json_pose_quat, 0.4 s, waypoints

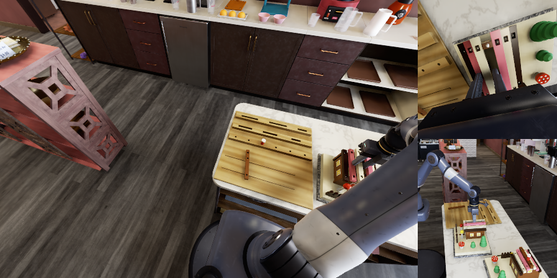R 516 -284 139, 0 0 -100, -1 -100 0, 26. Base. Camera 8 179 752, 53 21 -82, 37 -93 0
{"arm": {"position": [0.516, -0.284, 0.139], "rotation": [0.001, -1.000, 0.006, 0.001], "gripper": 0.026}, "base": [0.000, 0.000, 0.000]}

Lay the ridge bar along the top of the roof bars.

{"arm": {"position": [0.508, -0.252, 0.165], "rotation": [-0.001, -1.000, 0.002, 0.001], "gripper": 0.032}}
